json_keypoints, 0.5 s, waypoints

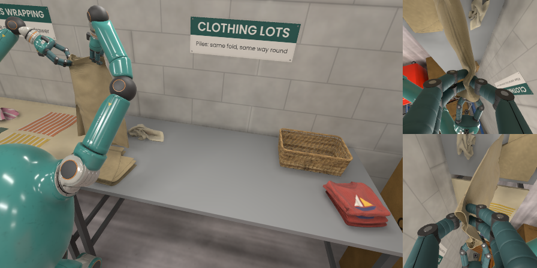R 518 -74 537, 38 41 -83, -91 0 -41, 0, tips 0 -15 145, 12 1 147, -12 0 146. L 517 78 522, 25 -75 -62, 93 1 37, 0, tips 0 5 145, 12 -11 147, -12 -12 146. Base. Camera -439 -762 828, 84 17 -52, 22 -97 4
{"right": {"points": [472.4, -124.1, 636.3, 526.9, -74.5, 541.1, 508.7, -74.4, 532.8], "thumb": [0.0, -15.3, 145.5], "index": [11.5, 1.0, 146.6], "middle": [-11.5, -0.3, 146.2]}, "left": {"points": [487.1, 167.3, 595.7, 526.6, 78.0, 525.3, 508.0, 77.9, 517.9], "thumb": [0.0, 5.1, 145.0], "index": [11.5, -10.6, 147.2], "middle": [-11.5, -11.5, 146.1]}, "base": [0.0, 0.0, 0.000]}

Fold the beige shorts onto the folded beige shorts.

{"right": {"points": [481.9, -122.9, 635.0, 539.3, -75.6, 540.4, 521.3, -75.6, 531.6], "thumb": [0.0, 11.8, 130.9], "index": [11.5, -19.7, 134.4], "middle": [-11.5, -20.2, 134.6]}, "left": {"points": [500.0, 169.2, 587.7, 539.6, 77.0, 521.2, 521.2, 76.9, 513.3], "thumb": [0.0, -20.1, 129.3], "index": [11.5, 11.7, 136.3], "middle": [-11.5, 8.5, 136.8]}, "base": [0.0, -0.1, 0.000]}
